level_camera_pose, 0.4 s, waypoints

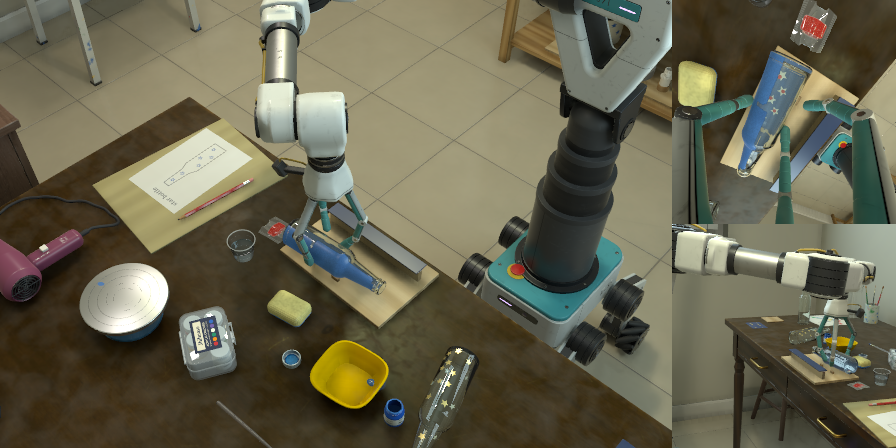R -38 1038 899, 1 100 2, 71 -2 71, 63, tips 0 -56 200, 34 19 200, -16 11 201. Camera 1087, -2 74 67, 100 3 0
R491759475501600502571498571063t500500500i500500500m500500500

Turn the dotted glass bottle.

R491758474524594525566465566046t500500499m508493499
